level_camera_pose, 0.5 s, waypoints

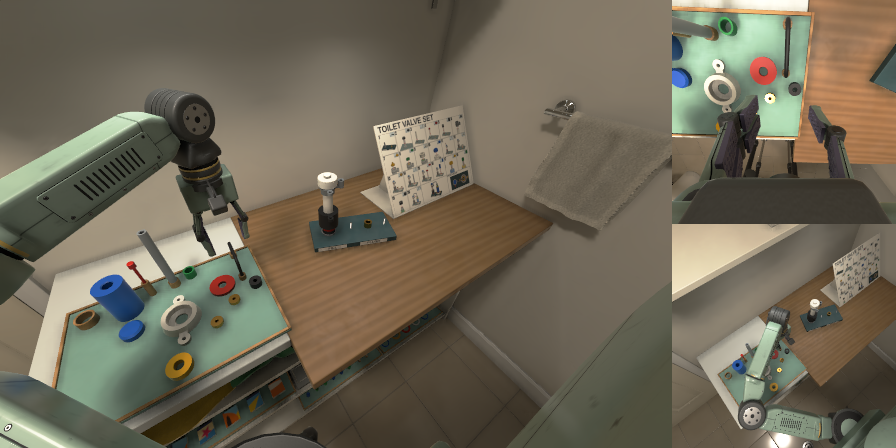R -229 367 393, 0 100 0, 83 0 55, 62. Base. Camera 1342, 0 64 76, 100 0 0
R443592348500600500583500555062 B500500500

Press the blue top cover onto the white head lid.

R404611322500600500574501567062
